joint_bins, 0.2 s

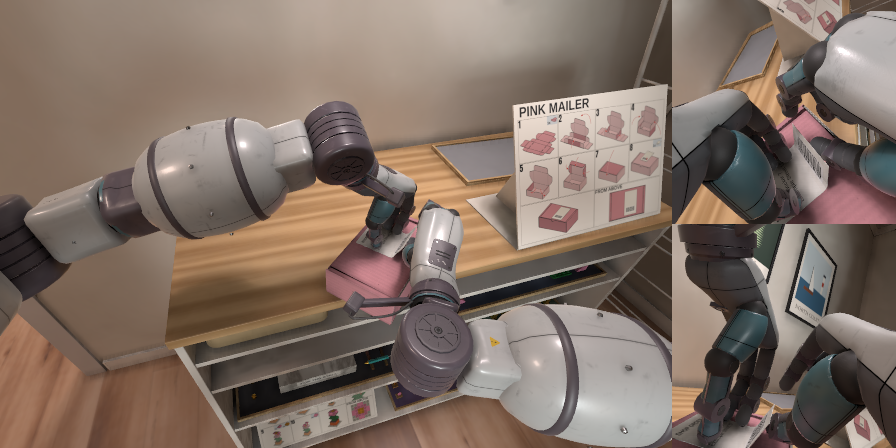R joints 84 46 -85 134 -32 -100 104, 677 -113 117, 82 -1 -57, 53 -36 77, 18, tips 22 30 153, 23 83 155, 9 54 93. L joints 100 33 -72 112 55 -72 37, 700 -57 86, 1 0 -100, -77 63 0, 35, tips 21 -30 153, 30 -86 154, 6 -86 154. Torso joints 411. Base. Head 4 41. Camera 229 6 511, 75 5 -66, 7 -100 0

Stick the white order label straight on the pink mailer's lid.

128 128 128 128 128 128 128 37 128 128 128 128 128 128 128 128 128 126 128 127 127 126 130 128 78 128 128 128 128 128 128 128 128 128 128 128 128 128 128 128
